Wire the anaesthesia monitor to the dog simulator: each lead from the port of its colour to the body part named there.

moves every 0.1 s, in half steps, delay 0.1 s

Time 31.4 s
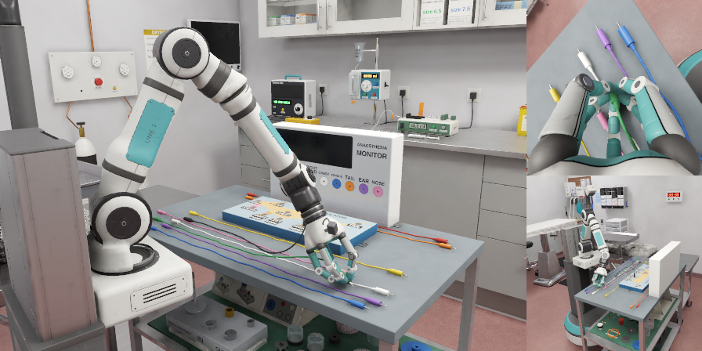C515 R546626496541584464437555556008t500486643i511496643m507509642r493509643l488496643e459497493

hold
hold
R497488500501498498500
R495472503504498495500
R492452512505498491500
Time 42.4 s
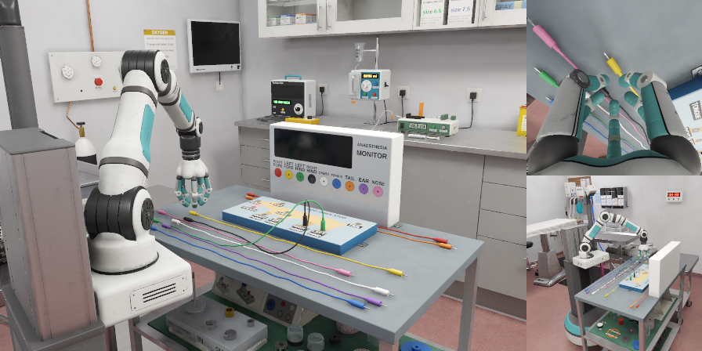C515 R440618622499600501577501437035t500475647i523492647m515520647r485520647l476492647e430508533

R492528527500502500500
R492528525
R494526513
R497524503t500503500i498501500m499498500r501498500l503501500
R498518499t500506500i495502500m497496500r503495500l506502500
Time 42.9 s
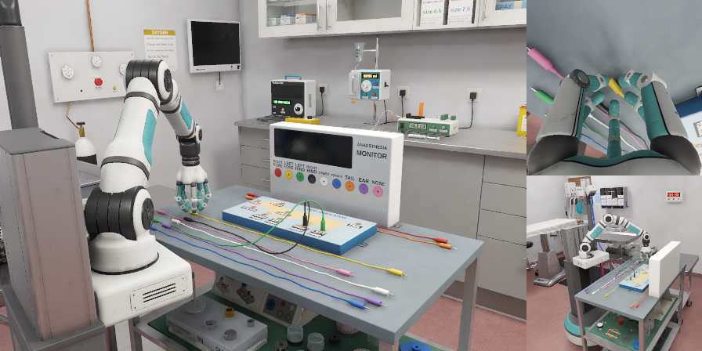C515 R438626628499600500577501436034t500475647i523492647m515520647r485520647l476492647e430513539

R500512497m497496500
R498504499t500501499i498500499m499499499r501499499l502501499
R498502499t500501499i498500499m499498499r502499499l502501499
Rm499499499r501499499
R498498499
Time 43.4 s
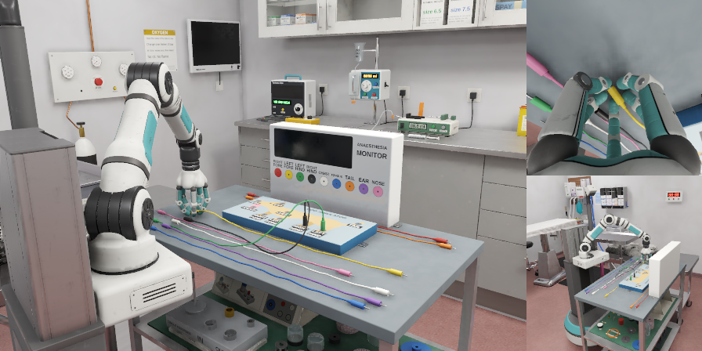C515 R438628629499600501577501436027t500479646i519494646m513517646r487517647l481494647e430514540

hold
R500496497503500503500
R501494496511500512500
R504492493520500526500
R506492490528500535500
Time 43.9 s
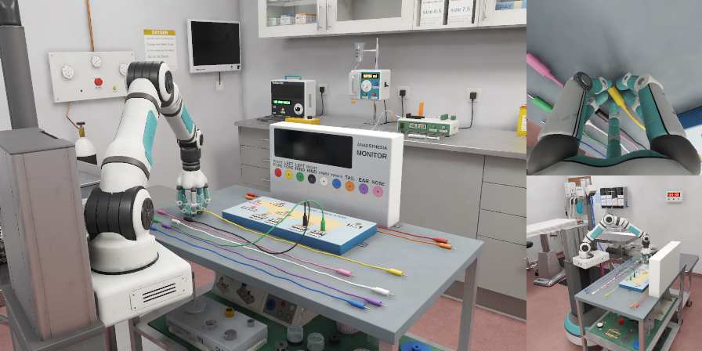C515 R437628629493600506577510436025t500480646i518494646m513517646r487516646l482494646e432512537

R508492491532500539500
R508492491534500540500
R508492491534500540500
R508494491532500539500
R509496492531500535500
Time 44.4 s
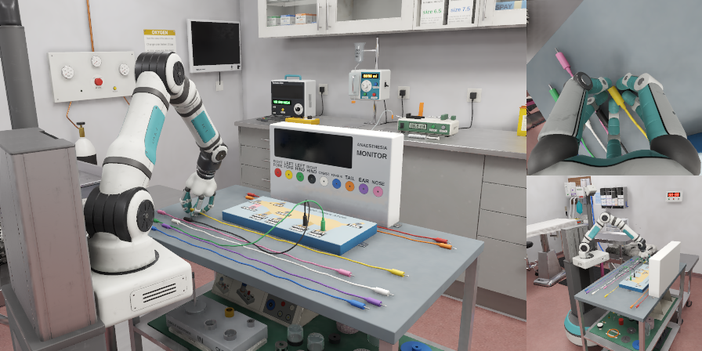C515 R438626628461587531567550444025t500480646i518494646m512517646r487516646l482494646e440508531

R507496495520500523500
hold
R497498497502500501500
R497498497
hold
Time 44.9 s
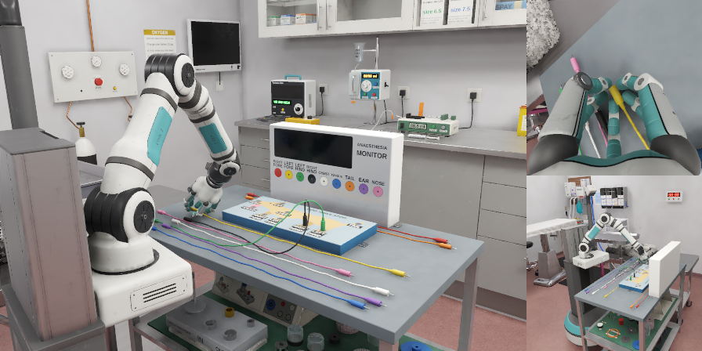C515 R439625627448573543556568453025t500480646i518494646m512517646r487516646l482494646e445509531

hold
R500498497503500503500
R504496493518500522500t500504498i495502497m496495497r504495497l505502497
R508492491531500538500t500509495i488504493m492489493r508490493l512504493
R509490492526502531500t500513493i483506489m488484489r512485489l518506489
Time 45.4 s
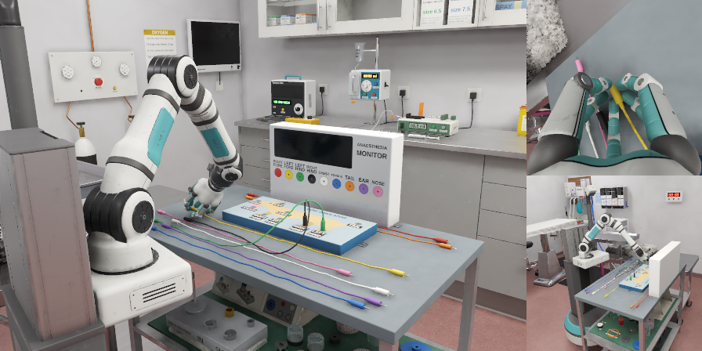C515 R440624627438559551546580462018t500484644i514495643m511513644r489512644l487496644e450512532

R504494495514502515500t500513493i483506489m487485488r513485488l517505488
R500496497t500509495i486505491m489488490l514505490
Rm491489491r509489491
Rt500507496
R498498499497500497500
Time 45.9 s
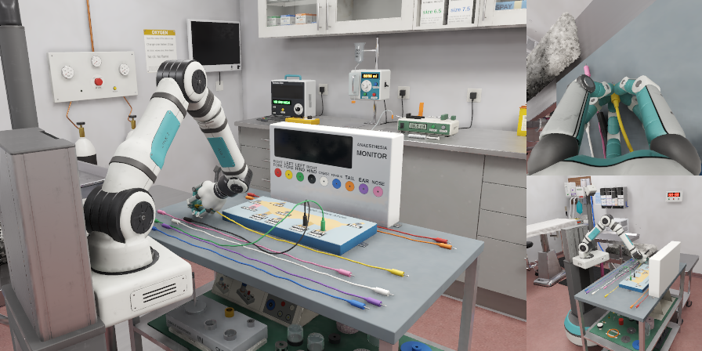C515 R440624627435552555540585466009t500489642i511496642m509509642r491509642l490497642e452513533

R494504500485498481500
R490506502469498462500
R488502505463500457500
R490500505466502460500
R496498505480500472500
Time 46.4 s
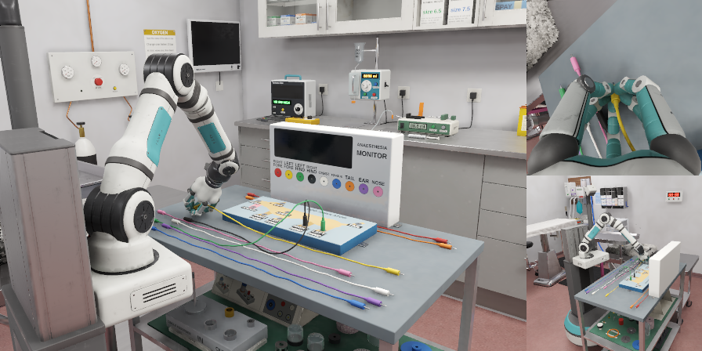C515 R438626627454580538561559448009t500489642i511496642m509509642r491509642l490497642e442508531

hold
Rl514504491
hold
R500498497
hold
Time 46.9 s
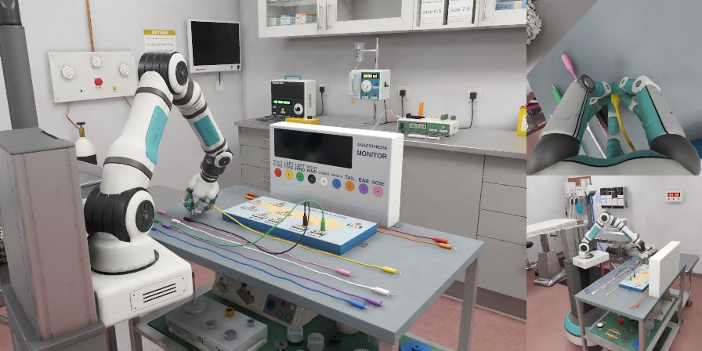C515 R439626628458584535565555447009t500489642i510496642m509509642r491509642l490496642e441508531

hold
R500496497
R502484494501502498500
R507468492504502498500i486505490m490490491
R513448488507502498500
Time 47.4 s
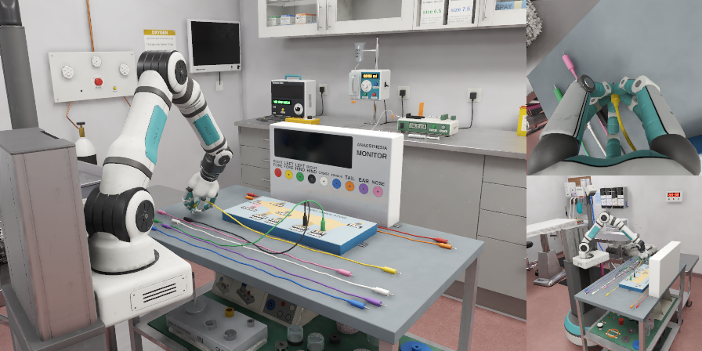C515 R439623627459584537564555447009t500489642i511496642m509509642r491509642l490497642e441506528

R522432484505504497500
R537416476505506494500
R551406470504506490500
R560404465499506489500
R567412463496508489500
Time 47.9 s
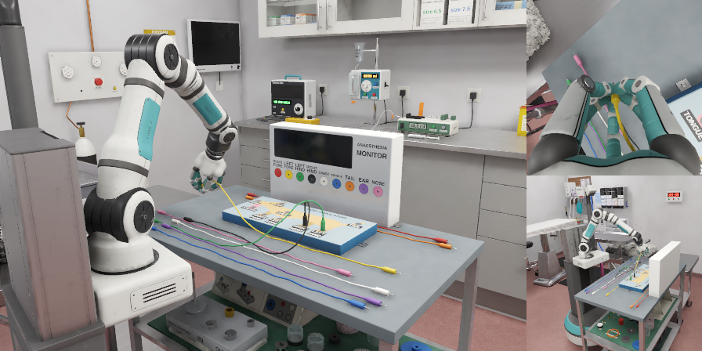C515 R451600621467585542565552445009t500489642i511496642m509509642r491509642l490497642e438497513

R574422461493512486500
R582430458488514484500
R591444455482516481500
R595462453476518482500t500507495i485505490m490491492r510490492l515503490
R598486453470522479500
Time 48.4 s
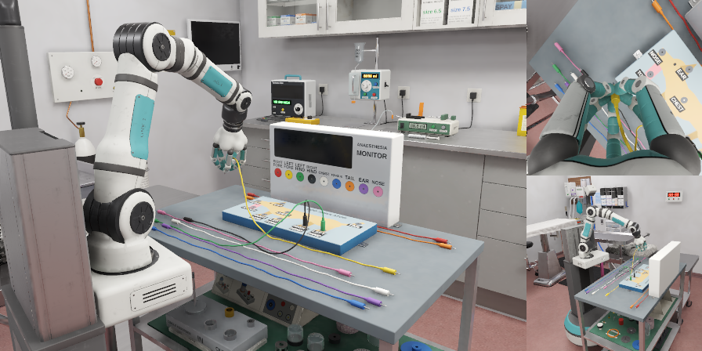C515 R475584609485593533563535431009t500489642i511496642m509509642r491509642l490497642e438494503

R600508453465524480500
R598532456463524481500
R592552459462524483500
R581568462462522485500t500508496i486505491m489488491r511488490l514505491
R573578466465518488500
